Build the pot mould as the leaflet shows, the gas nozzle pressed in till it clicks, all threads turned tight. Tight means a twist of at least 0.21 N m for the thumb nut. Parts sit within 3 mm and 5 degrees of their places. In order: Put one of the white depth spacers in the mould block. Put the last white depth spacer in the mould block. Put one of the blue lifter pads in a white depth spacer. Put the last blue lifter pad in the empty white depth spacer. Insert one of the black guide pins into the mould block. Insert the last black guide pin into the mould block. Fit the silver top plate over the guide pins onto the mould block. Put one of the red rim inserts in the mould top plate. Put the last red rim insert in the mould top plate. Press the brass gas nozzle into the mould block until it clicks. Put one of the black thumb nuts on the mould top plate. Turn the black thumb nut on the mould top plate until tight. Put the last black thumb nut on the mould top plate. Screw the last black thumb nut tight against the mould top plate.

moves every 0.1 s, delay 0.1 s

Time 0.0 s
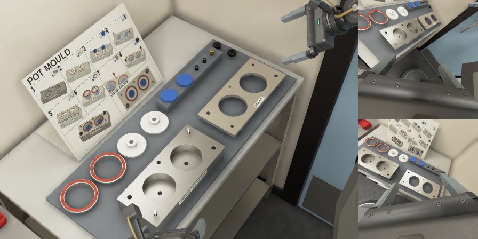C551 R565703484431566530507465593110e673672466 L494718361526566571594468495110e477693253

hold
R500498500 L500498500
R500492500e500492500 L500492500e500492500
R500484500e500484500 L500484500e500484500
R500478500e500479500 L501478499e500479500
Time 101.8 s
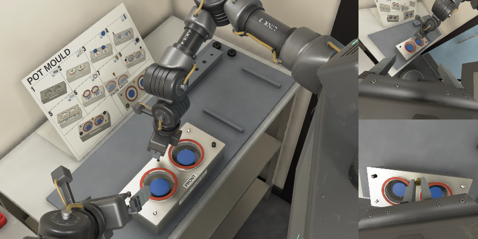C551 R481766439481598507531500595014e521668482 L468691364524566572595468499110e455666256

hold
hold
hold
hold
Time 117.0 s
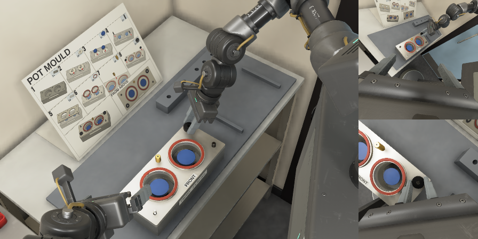C551 R503770465464593491476500597029e572673502 L468691364524566572595468499110e455666256

R499500500500500500515
hold
hold
hold
hold
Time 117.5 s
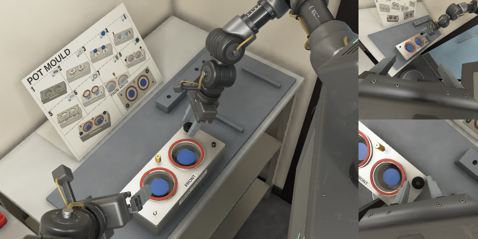C551 R503770465464593491476500597044e572673502 L468691364524566572595468499110e455666256

R501501499501500496500
R501502499502500492500
R499502499503500488500
R499501499503500485500
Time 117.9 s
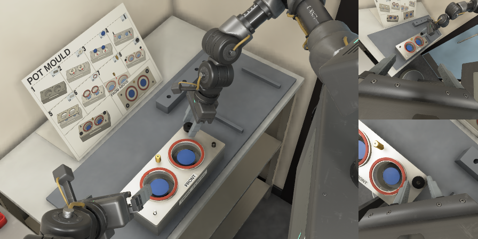C551 R503770464469595492476500597044e567672502 L469691364524566572595468499110e455666256

R499499500504500484500
R500499500504500484500
R501499500504500487500
R501500500503500491500
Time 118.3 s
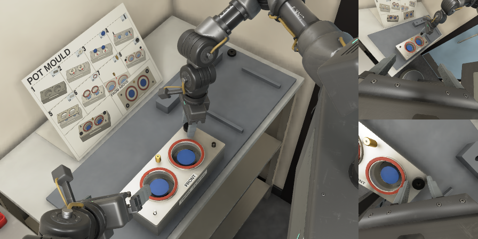C551 R503770464491600497476501597044e551670498 L468691364524566572595468499110e455666256

R501500500501500495500
hold
hold
R500499500500500500472
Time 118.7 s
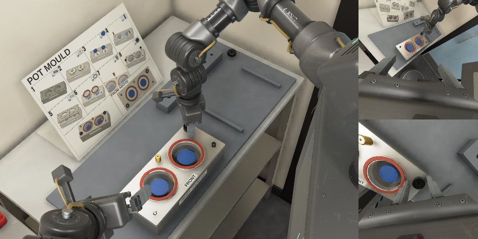C551 R503770464500600499476501597044e545669496 L468691364524566572595468499110e455666256

hold
hold
hold
hold
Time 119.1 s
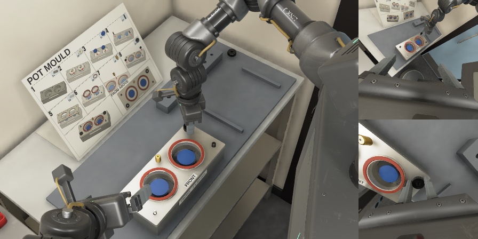C551 R503770465500600499476501597030e545669496 L468691364524566572595468499110e455666256

hold
R500501499500508500500
R500502499500518500500
R500502499500532500500e500503500
R500502499500544500500
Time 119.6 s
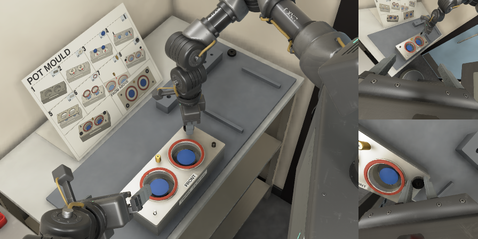C551 R503770465500600500488500599029e545669496 L468691364524566572595468499110e455666256

R500502499500551500500
R500502499500553500500e500502500
R500502498500552500500
R500502498500553500500
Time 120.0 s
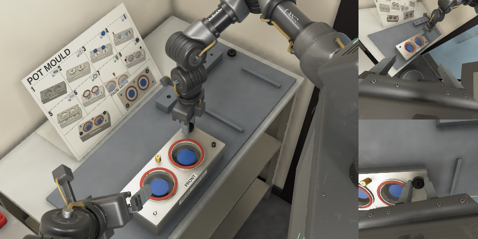C551 R503770465500600500555500584029e546670496 L468691364524566572595468499110e455666256

R500502498500553500500
R500502498499553500500
R499502498499553500500e499504499
R499502498499553500500
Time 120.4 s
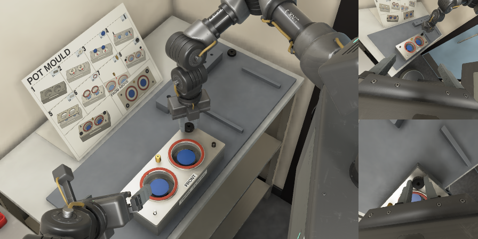C551 R504770465499600500598501521029e547672496 L468691364524566571595468499110e455666256

R499502498499552500500
R499502498499552500500
R499502498499552500500e500502500
R498502498499553500500
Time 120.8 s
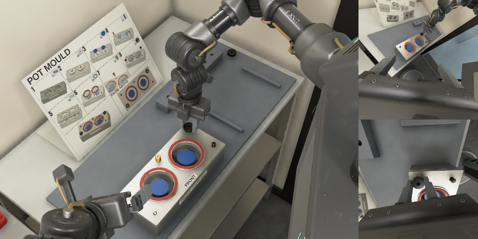C551 R504770465500600500585500447029e547674496 L468691364524566572595468499110e455666256

R498502498499553500500
R498502498499553500500
R498502498499553501500
R498502498499553501500e501502500
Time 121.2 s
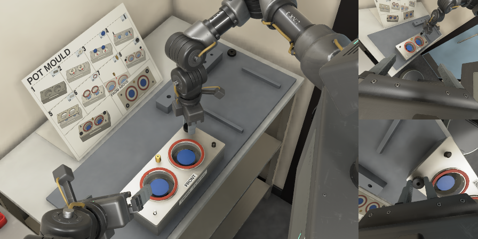C551 R504770465500600500524500403029e547675496 L469691364524566572595468499110e455666256

R498502499499552500500
R498502499499550500510
R498502499499535501500
R498502499500513501500
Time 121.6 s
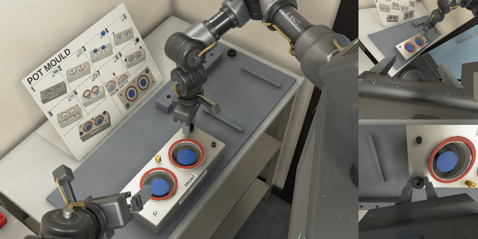C551 R504770465501600500451500413030e548676496 L469691364524566572595468499110e455666256

R500501500500483500500
R501500500500458500500
R500499500500446500500e499496500
R500499500500445500500
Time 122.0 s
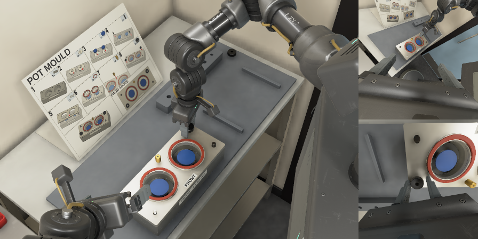C551 R503771464500600500467500406039e548677496 L468691364524566572595468499110e455666256

R499500500500444500500
R500501500500444500500e498494500
R500500500500443500500
R500499500500444500500
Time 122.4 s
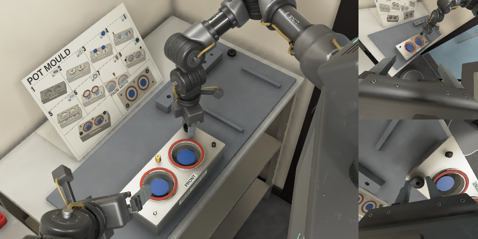C551 R503771464500600500547500412039e547675496 L468691364524566572595468499110e455666256

R501500500500444500500
R500500500500444500500
R500500500500444501500e499494500
R500500500500444501500
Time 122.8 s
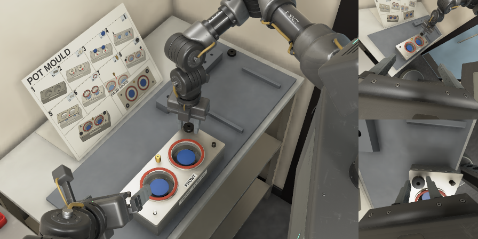C551 R503771464500600500597500475039e547674496 L468691364524566572595468499110e455666256

R500500500500444500500
R500500500501444500500
R500499500500444500500e497494499
R500500500500444500500
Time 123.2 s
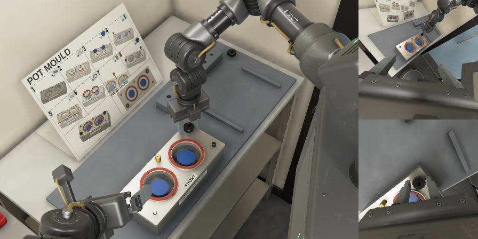C551 R503771465500600500584500554039e546672496 L468691364524566572595468499110e455666256

R500500500500444500500
R501500500500443500500
R501500500500445501500e498494499
R500500500500444501500
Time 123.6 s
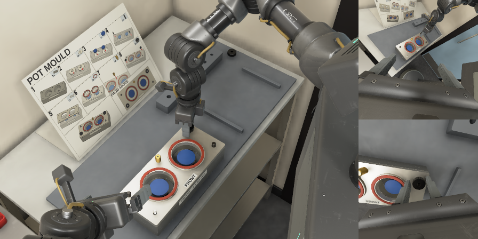C551 R503771465500600500516500599039e545670496 L468691364524566572595468499110e455666256

R500499499500444500500
R500500499500448500500
R500500500500467500500
hold
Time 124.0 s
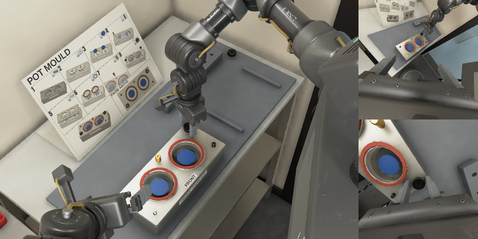C551 R503771464500600500439500580039e544668495 L468691364524566572595468499110e455666256

hold
hold
R500500499500497500477
R500500499500499500500
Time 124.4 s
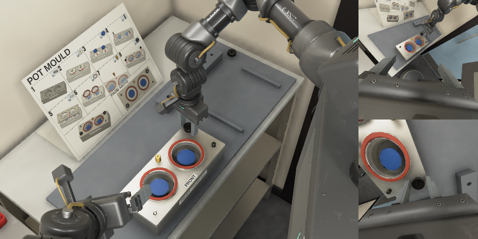C551 R503771465500600500431500573039e544668495 L468691364524566572595468499110e455666256

R500500500500519500500
R500500500500542500500e501501501
R501500500500554500500
R501500500500557500500
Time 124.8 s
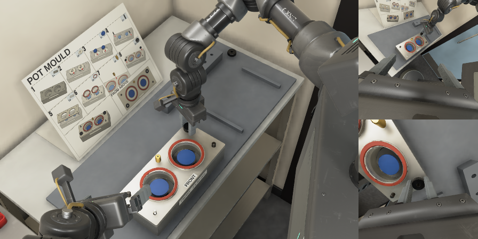C551 R503771464500600500453500589030e544668495 L468691364524566572595468499110e455666256

R501500499500556500500
R501500499500555500500e501504500
R501500498499555500500
R501500498499556500500
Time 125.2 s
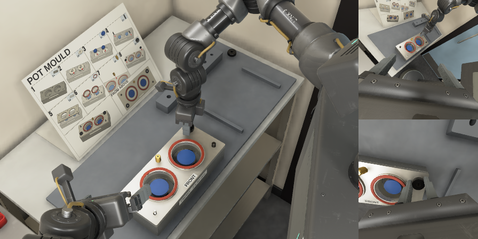C551 R503771465500600500534500594030e545670496 L468691365524566571595468499110e455666256

R501500498500556500500e500502500
R501500497499556500500
R500500497499556500500
R500500497499556500500
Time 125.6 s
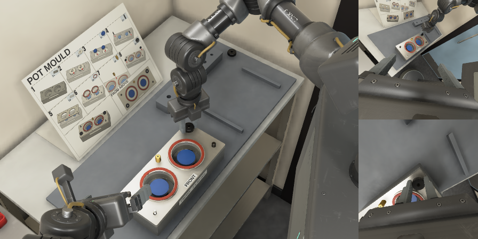C551 R503771465500600500593500538030e546671496 L468691365524566571595468499110e455666256

R499500497499556500500
R499500497499556500500e501504500
R499500497499556500500
R498500497499556500500
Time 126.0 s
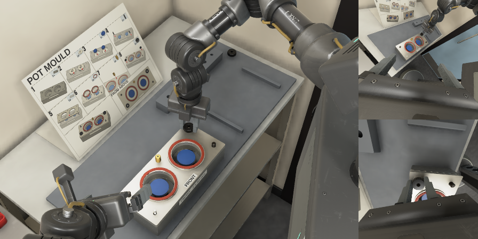C551 R504771465500600500590500457030e547674496 L468691365524566571595468499110e455666256

R498500497499556501500e499502499
R497500497500555501500
R497500498499556500500
R497500498499556501500
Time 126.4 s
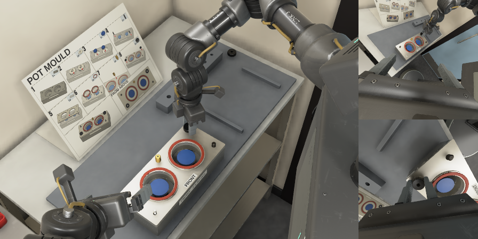C551 R504771465500600500530500405030e547675496 L469691364524566571595468499110e455666256

R497500499500557501500
R497500499500553501510e501503500
R497500499500535501500
R497500500
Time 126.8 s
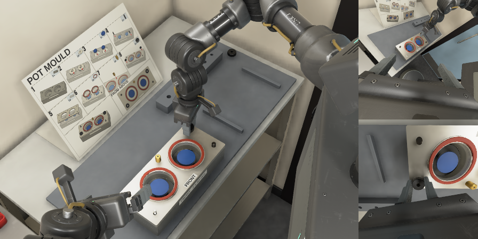C551 R504771464500600500451500413030e548677496 L468691364524566572595468499110e455666256

R499500500500483500500
R500500500500458500500
R501500500500446500500e498494500
R501500500500443500500
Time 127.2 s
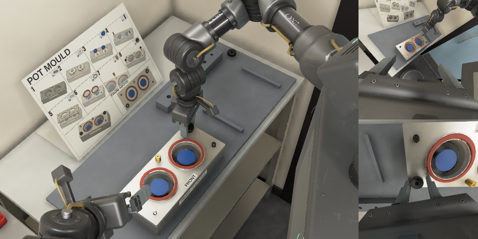C551 R503771464500600500466500406040e548677496 L468691364524566572595468499110e455666256

R500499500500443501500 L500500500
R500499500500443500500
R500500500500444500500e498494500
R500500500500444500500
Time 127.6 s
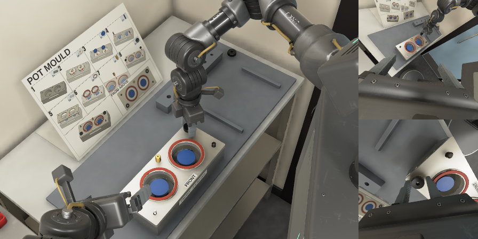C551 R503771464500600500547500412040e547675496 L468691364524566572595468499110e455666256

R500499500500445500500
R500499500500444501500
R500500500500443501500
R500500500501444500500e495495498
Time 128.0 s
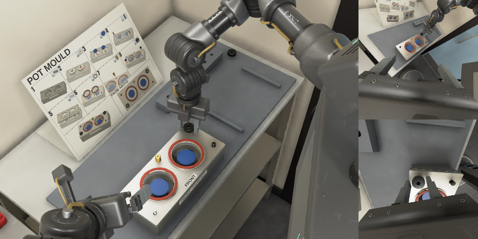C551 R503771464500600499597500475040e547673496 L468691364524566572595468499110e455666256

R500500500501445500500
R499500499500445500500
R500500500500444500500
R500500500500444500500e498493500
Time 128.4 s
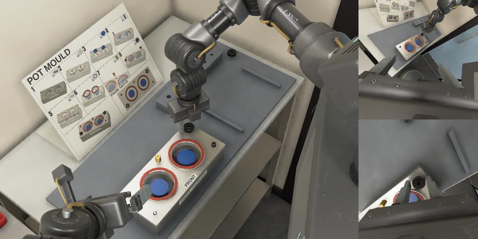C551 R503771464500600500584500555040e546672496 L468691364524566572595468499110e455666256

R501500500500444500500
R500499500500444500500
R500499500500444500500
R500500500500444500500e498496499
